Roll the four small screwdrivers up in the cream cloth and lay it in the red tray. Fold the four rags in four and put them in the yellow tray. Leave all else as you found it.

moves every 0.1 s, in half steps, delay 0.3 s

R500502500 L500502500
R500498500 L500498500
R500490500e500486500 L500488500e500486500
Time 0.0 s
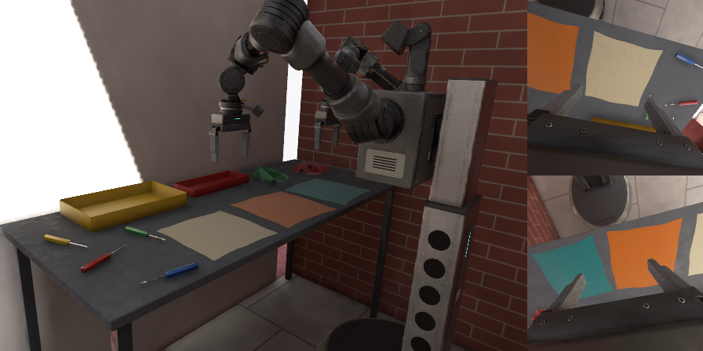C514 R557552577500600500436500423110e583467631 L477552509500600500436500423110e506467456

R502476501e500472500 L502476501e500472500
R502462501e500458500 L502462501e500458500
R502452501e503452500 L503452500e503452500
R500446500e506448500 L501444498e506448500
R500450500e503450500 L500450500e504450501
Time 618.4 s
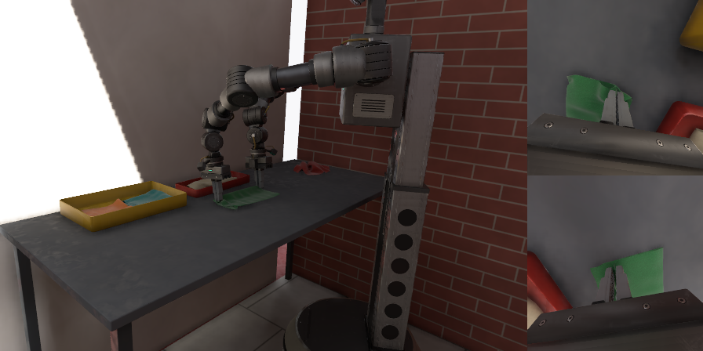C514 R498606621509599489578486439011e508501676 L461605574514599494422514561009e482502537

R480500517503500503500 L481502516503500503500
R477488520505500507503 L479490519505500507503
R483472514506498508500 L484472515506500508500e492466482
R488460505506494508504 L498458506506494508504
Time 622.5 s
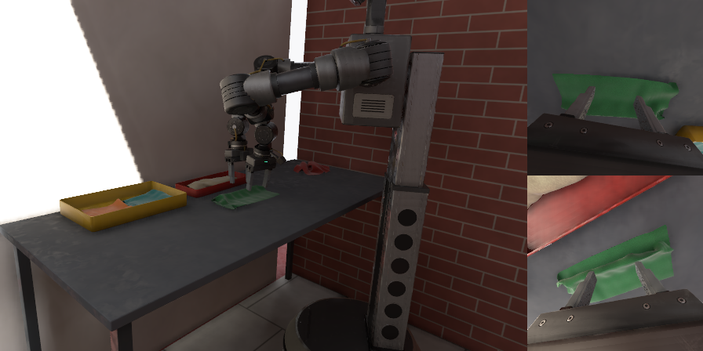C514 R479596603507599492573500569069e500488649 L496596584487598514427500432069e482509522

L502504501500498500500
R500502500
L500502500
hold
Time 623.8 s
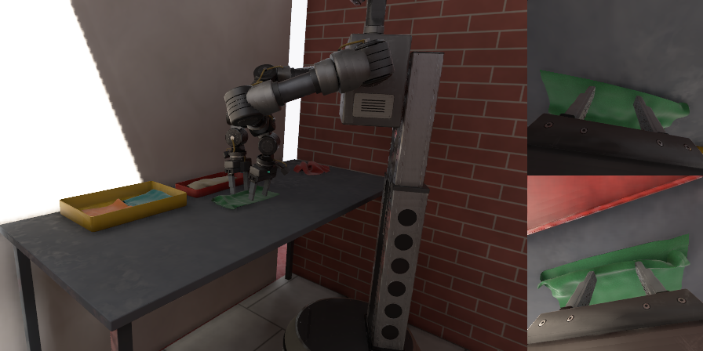C514 R479606601509599493563500578069e500497645 L497606586484598513437500422069e485516525

hold
hold
hold
R500506500 L500504500
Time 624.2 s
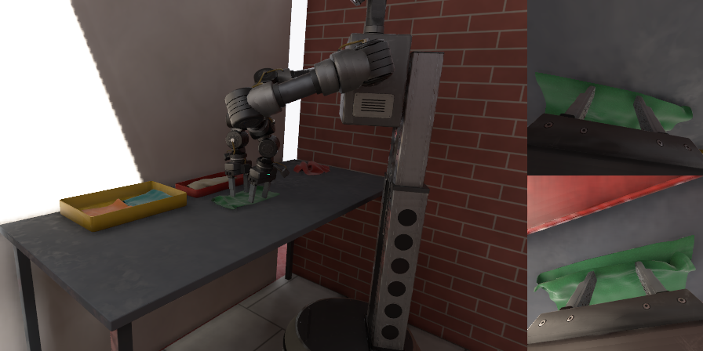C514 R479607601507599493563501578069e501499645 L497607586484598513437500422069e485517525

R500508500 L500506500
R501510498 L499508502
R501510498500500500493 L499508502500500500494
L500510500
L500508500500500500493
R500510500 L500508500500500500504
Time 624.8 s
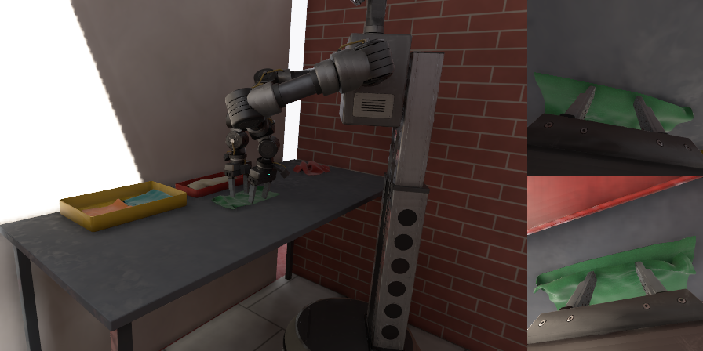C514 R479608601507600493563501578069e501500645 L496608586484598513437500422069e485518525

hold
hold
R500510500498500499494 L500508500500500500493
hold
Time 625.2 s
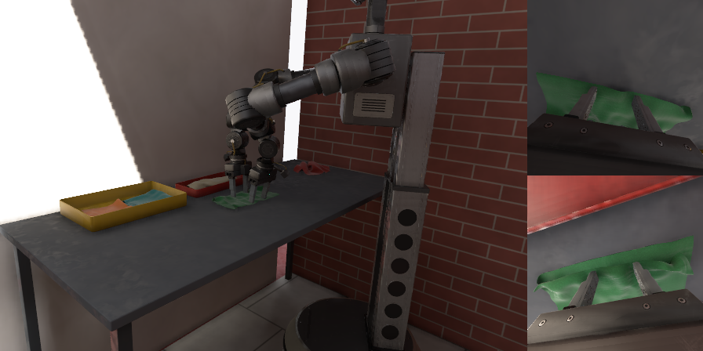C514 R479608601507600494563501578062e501500645 L496608587483598513437500422063e485518525

hold
R502508501
R502508501500500500493 L500510500500500500494
hold
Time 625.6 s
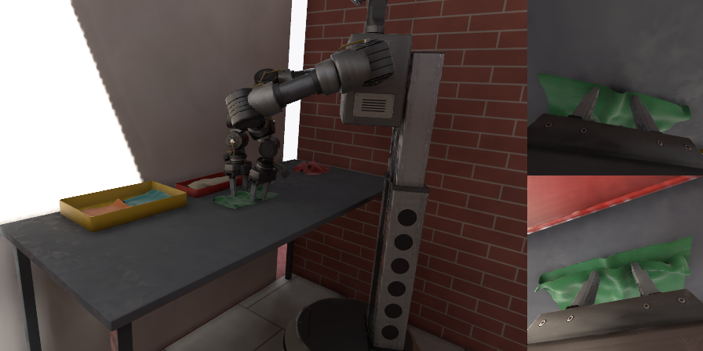C514 R479608601507599493563501578057e501500645 L496608587483598513438500422056e485518525

R500510500 L500508500
hold
R500510500501500498494 L500508500500500500493
hold
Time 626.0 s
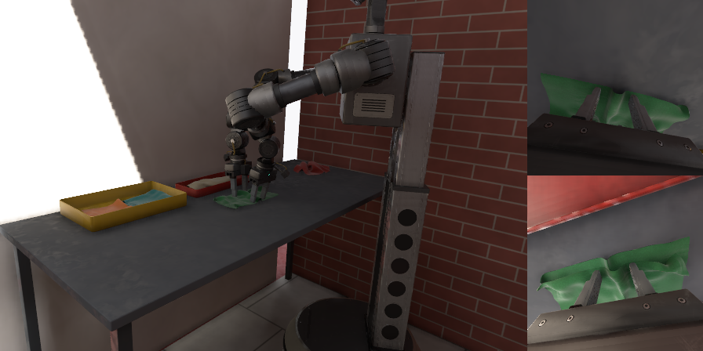C514 R479608601507600493563501578050e501500645 L497608587483598513438500422051e485518525

R502508501
R502508501498500499500
R502510501498500499493 L498510499498500499494
hold
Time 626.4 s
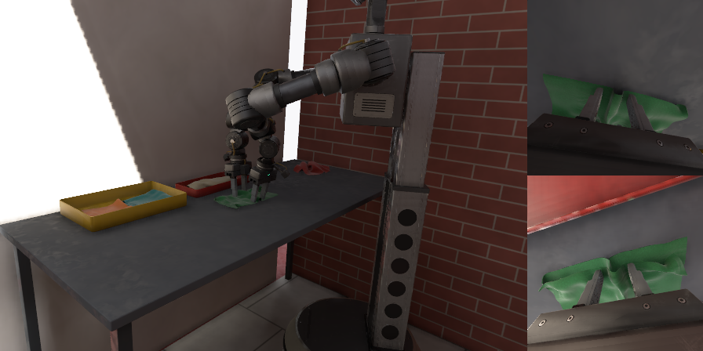C514 R479608601507600494563500578044e501500644 L497608587483598513438500422044e485518525

L498508499
hold
R502510501501500498494 L498508499500500500493
hold
R502508501
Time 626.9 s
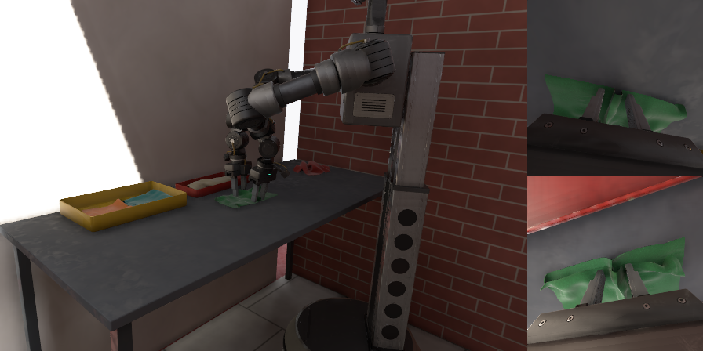C514 R479608601507600493563501578037e501500645 L497608587483598513438500422038e485518525

hold
R502510501498500499493 L500510500500500500494
hold
L500508500
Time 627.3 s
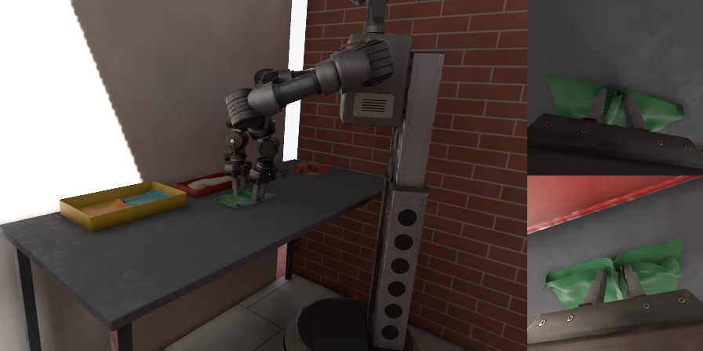C514 R479608601507600494563500578031e501500644 L496608587483598513438500422031e485518525

hold
R502510501501500498494 L500508500500500500493
hold
hold
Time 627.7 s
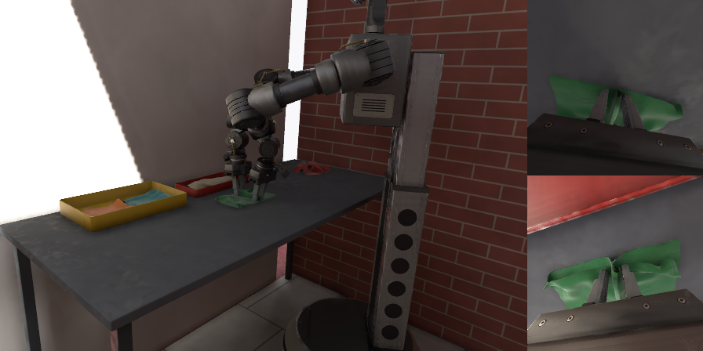C514 R479608601507599493563501578025e501500645 L496608587483598513438500422025e485518525

hold
R502510501500500500493 L500510500498502499494
hold
L498508499500500500500
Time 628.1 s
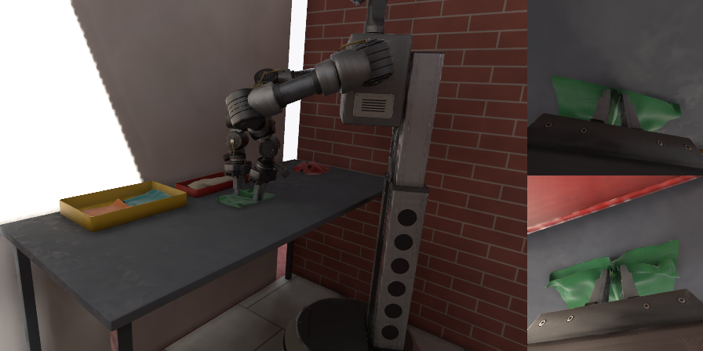C514 R479608601507600493563501578019e501500645 L496608587483598513438500422019e485518525

hold
R502508501500500497493 L498508499500500500494
R502510501500500497493 L498510499500500500494
hold
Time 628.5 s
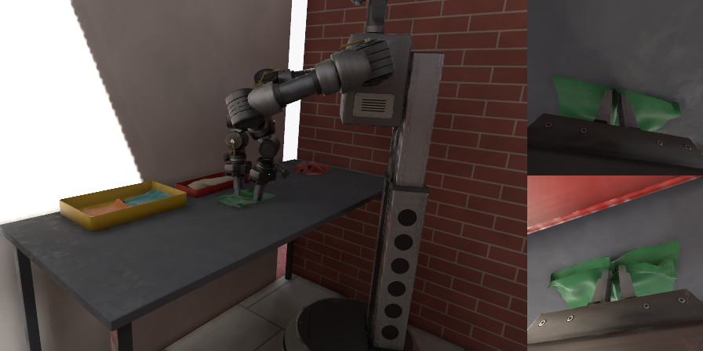C514 R479608601507600493563501578014e501500645 L496608587483598513437500422013e485518525

L500508497
hold
L498510499
hold
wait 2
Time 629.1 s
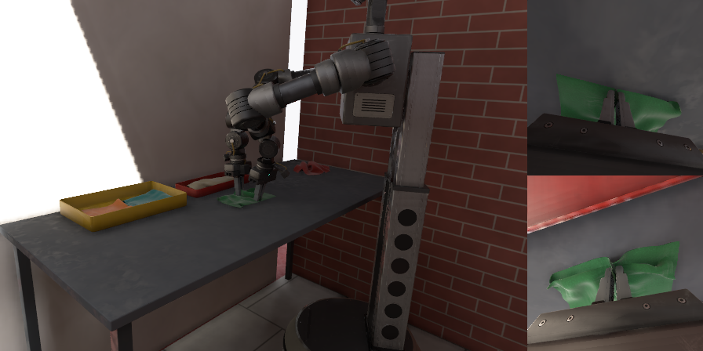C514 R479608600508599493562501578006e501500645 L496608587483598514437500422006e485518525

L500508497
hold
L498510499
hold
hold
hold
L500508497
hold
L498510499
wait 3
L500508497
hold
L498510499
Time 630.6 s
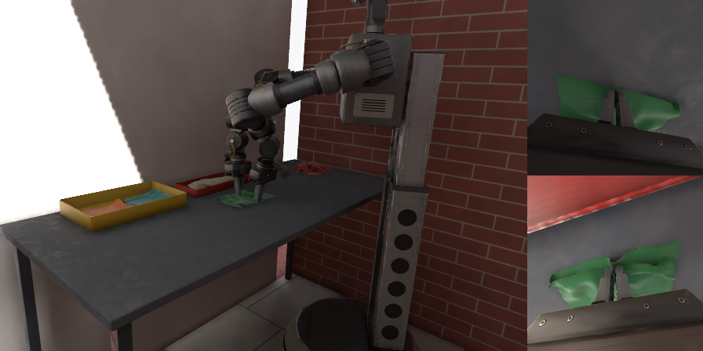C514 R479608600508599493562501578006e501500645 L496608587483598514437500422005e485518525

hold
hold
hold
L500508497
hold
L498510499
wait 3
L500508497
hold
L498510499
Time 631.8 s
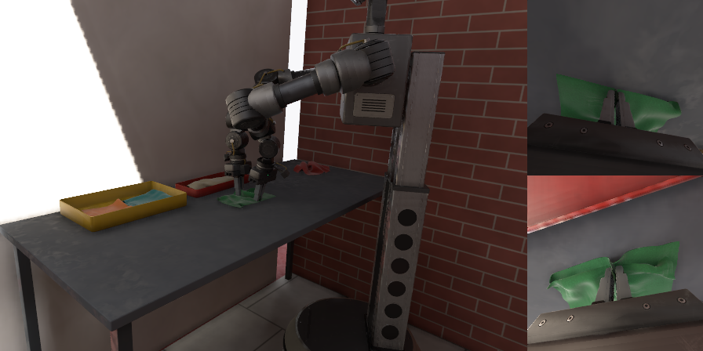C514 R479608600508599493562501578006e501500645 L497608587483598514437500422005e485518525

hold
hold
hold
hold
L500508497
hold
L498510499
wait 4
L498508499
hold
hold
hold
L498510499
hold
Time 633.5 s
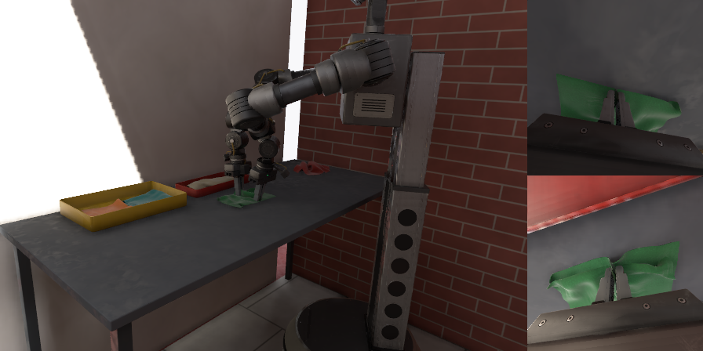C514 R479608600508599493562501578006e501500645 L496608587483598513437500422006e485518525

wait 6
R502496504 L500496497
R502482504 L500480497
R500460503 L500460500
R500442503 L503444500498500499500
R502434501500502500500 L503436500498502499500e481442510
R500436503501504498500 L501436498498504499500e478426513
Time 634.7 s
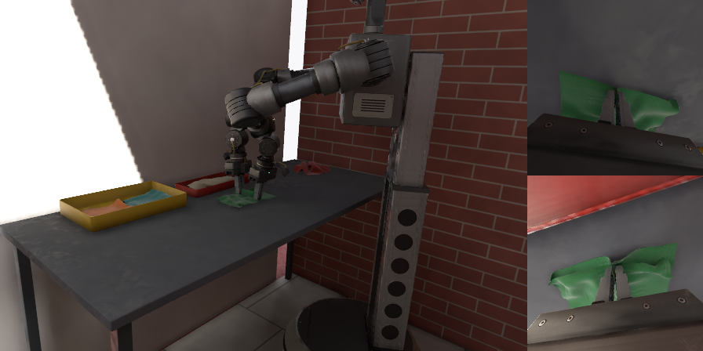C514 R479606601508599493563500578006e501499646 L496605587483598513437500422005e485517525

R502436501501508498500 L500438494498508499500e479422506
R502436501501512498500 L497436492498512499500e483420501
R503436500500516500500 L496438489500516500500e485420493
R506436500500518500500 L495438488500518500500e487424484
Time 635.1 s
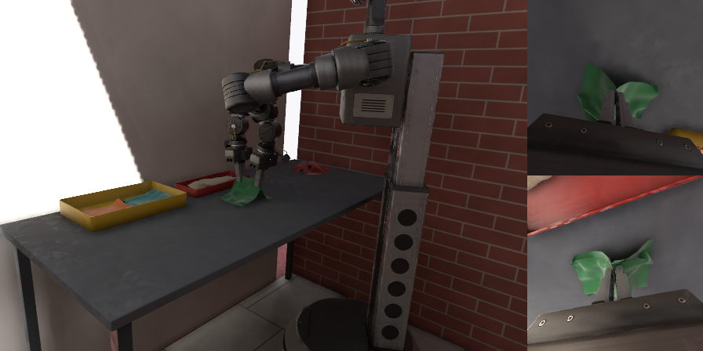C514 R479592601508599493564500577006e500490649 L497592586484598513436500423005e481507526

R508438499500522500500 L496440486498520499500
R508440497500524500500 L495440485498524499500
R512448492500528500500 L496450480500528500500
R518458489500532500500 L497458479501532498500
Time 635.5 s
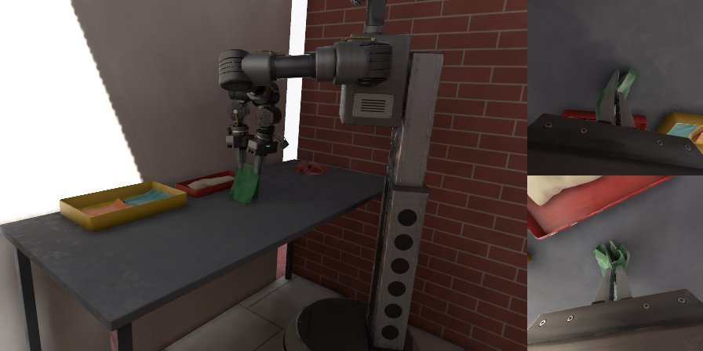C514 R480579601508599492572500569006e500481653 L495579584485598515428500431005e478491525

R522472484501534498500 L498472477501534498500
R524480481501534498500 L498480477500534500500
R525486480500532500500 L500486476500534500500
R525490480500532500500e500496497 L500490476500532500500
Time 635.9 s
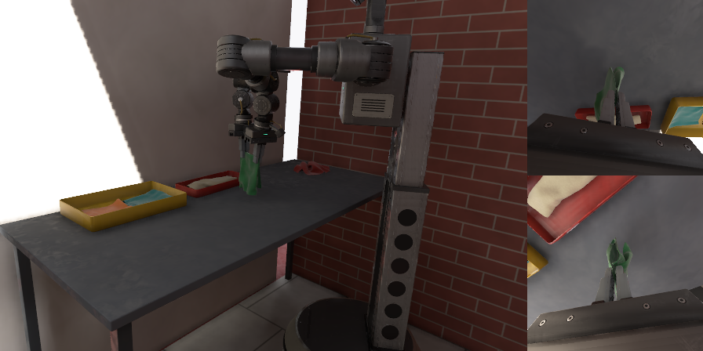C514 R483569599505599491585500553006e501475657 L495569580489598517415500447005e477482518

R527494478500534500500e499496492 L501494477500532500500
R527498478500534500500 L501496477500534500500
R527498478500534500500 L502498476500534500500
R527498478498532499500 L501500474500532500500e505488470
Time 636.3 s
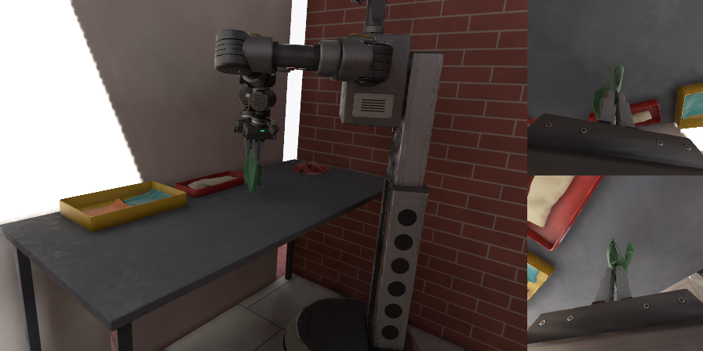C514 R488565595503599490596500529006e501474656 L495565575494598520404500471005e478479508

R527500478500532497500 L502500476500532500500e505490470
R528500479501532498500 L501498477500532500500
R527500478500534500500 L502500476500534500500
R528498477500534500500 L501500474500534500500
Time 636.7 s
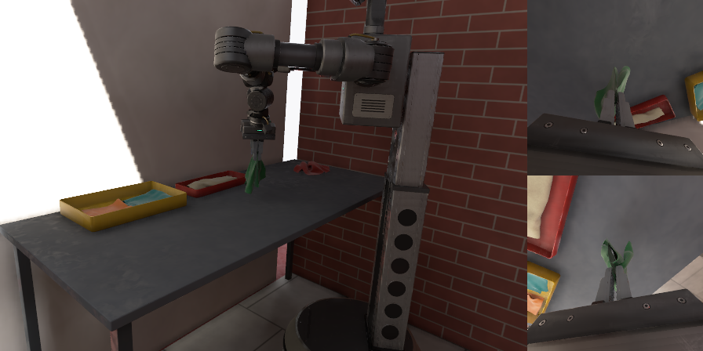C514 R494565590501599489600499507006e500475654 L495565570499598521400500494005e478478501

R527500478500534500500 L502500476500534500500
R527500478500532500500 L502498476500532500500
R525500480500532500500e499488473 L502498476500532500500
R527498481500532500500e501472469 L501500477500532500500
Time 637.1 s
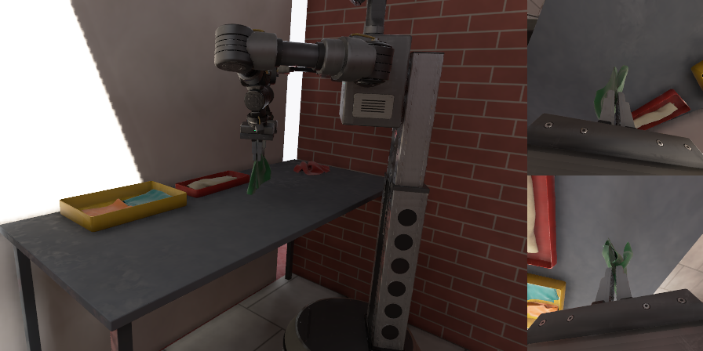C514 R499564586499599490599499486006e500476652 L495564566503598520401500515005e479478496

R520500486500524500500e501474474 L500500482500524500500
R513500490500514500500 L500500487498514499500
R505502497500506500500 L500502494497506500500
R502502501
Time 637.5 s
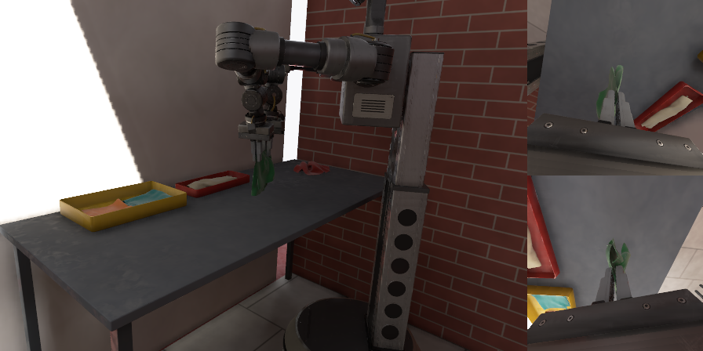C514 R504563582497599490593500464006e500475646 L495564561507598519407500536005e480478491

L500502500
L501502498500500500500
hold
R502502501501500498500
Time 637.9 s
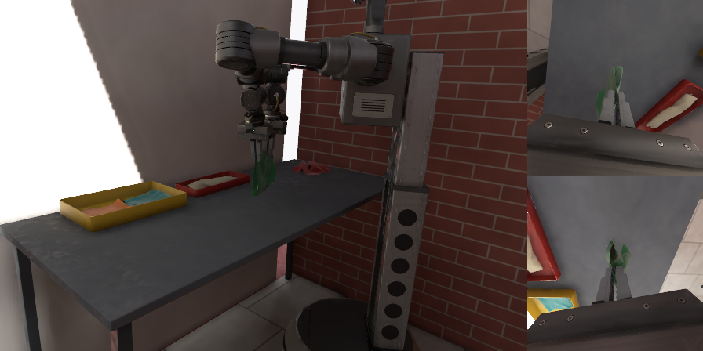C514 R505563581496599490592500460006e500473644 L495563560508598518408500540005e480477490

hold
hold
hold
hold
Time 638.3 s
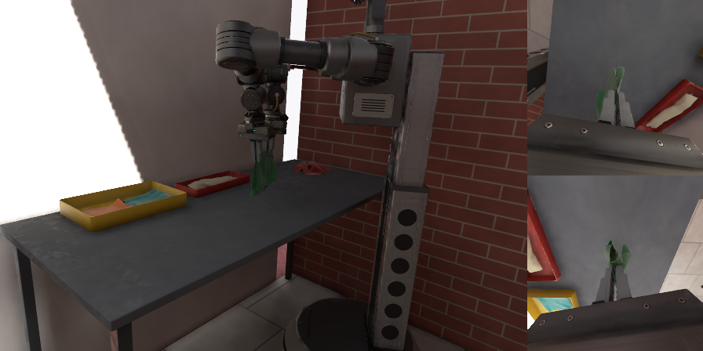C514 R505563581496599490592499460006e500473644 L495563560508598519409500541005e480477490

hold
hold
R499500502 L499500502
R497496500 L500496503
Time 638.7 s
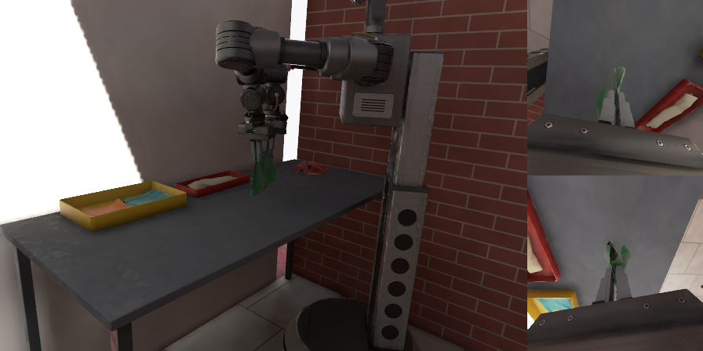C514 R505563581496599490592499460006e500473644 L495563560508598518409500541005e480477490

hold
hold
hold
hold
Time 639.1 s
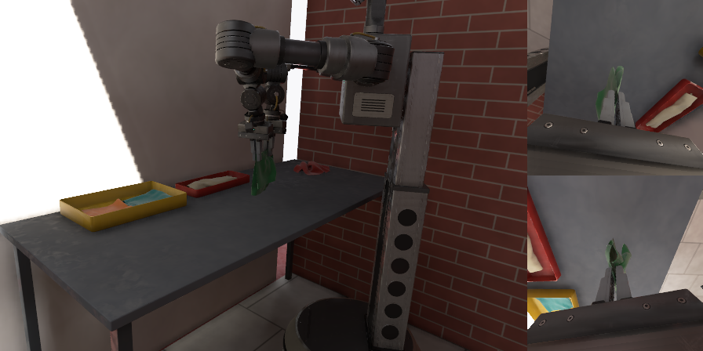C514 R504563581496599490592499460006e500473644 L495563560508598518409500540005e480477490

hold
L499502502502500501500
hold
hold
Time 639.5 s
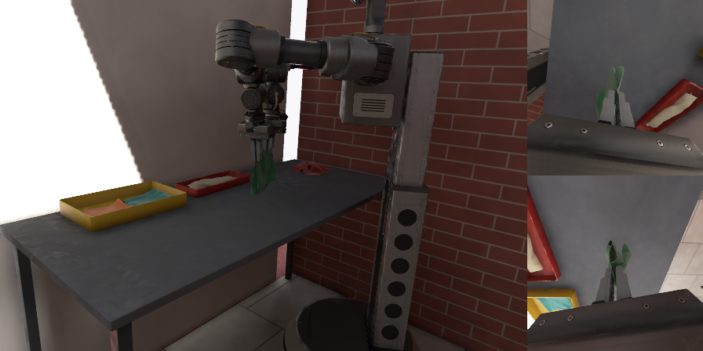C514 R504563581497599490592499460006e500473644 L495563560508598518409500540005e480476490

hold
hold
hold
hold
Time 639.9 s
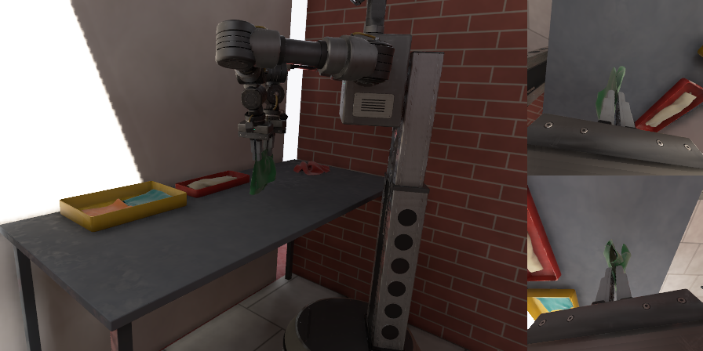C514 R504563581497599490592499460006e500473644 L495563560508598519409499540005e481477490

hold
hold
hold
hold
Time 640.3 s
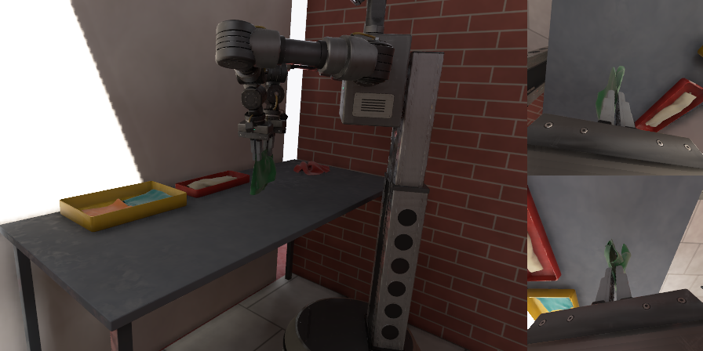C514 R504563581497599490592499460006e500473644 L495563560508598519409499540005e481477490

hold
hold
B499500504
B498500512
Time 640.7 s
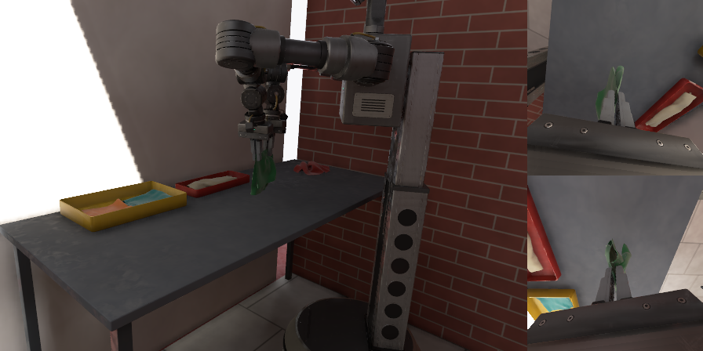C514 R504563581497599490592499460006e500473644 L495563560508598519409499540005e481477490

B495500523
L503502497 B492500533
R504500495502500501500 B490500542
R504500495 L504500495 B489499550
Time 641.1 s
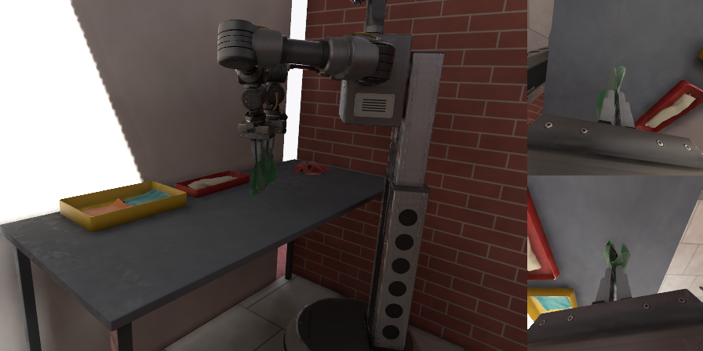C514 R505563579497599490592499462006e499473642 L496563558507598519408500538005e482477489

L501500498500498500500 B487499559
B485499565
B483499570
L503502500 B482499575
